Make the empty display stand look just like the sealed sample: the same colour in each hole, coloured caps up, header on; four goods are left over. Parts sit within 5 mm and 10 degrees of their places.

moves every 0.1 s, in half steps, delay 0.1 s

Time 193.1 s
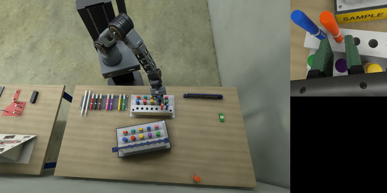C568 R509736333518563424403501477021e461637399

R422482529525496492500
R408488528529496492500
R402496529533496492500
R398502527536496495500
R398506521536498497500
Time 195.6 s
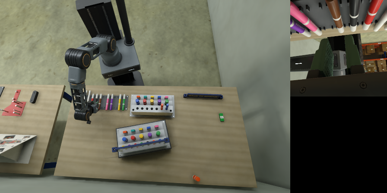C568 R391753339505576565400503504021e404653365

R469522512514500505500
R487526519
R497516516502500502500
hold
hold
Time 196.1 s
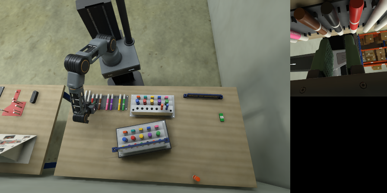C568 R385758343503570571400500505021e400660362

R503516512
R504530526500498500500
R504532530
R502526524
R501520520
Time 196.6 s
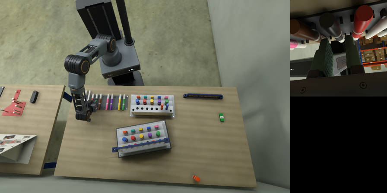C568 R386764348502570571400500504021e400661362

R501514514
R501506508
R500502502
hold
R500500500500500500478
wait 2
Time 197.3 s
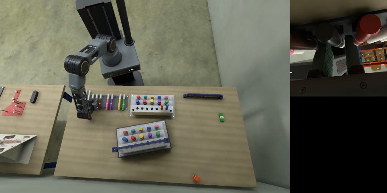C568 R386766350502570571400500504021e399662362

hold
hold
hold
hold
hold
R502478498
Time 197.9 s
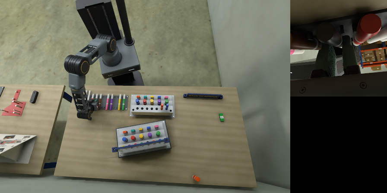C568 R386766350502570571400500504014e399662362

R508454497498500502500
R529442488490500505500
R552442478481500507500
R572446471473500508500
R584450468469502510500
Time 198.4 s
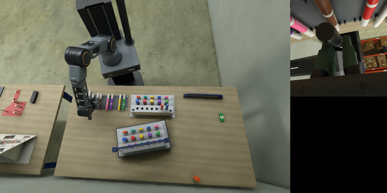C568 R394753347499577563400496504014e405651367

R588456468467502510500
R590460468465502510500
R592464468465502510500
R592466468463502509500
R592466468463502509500
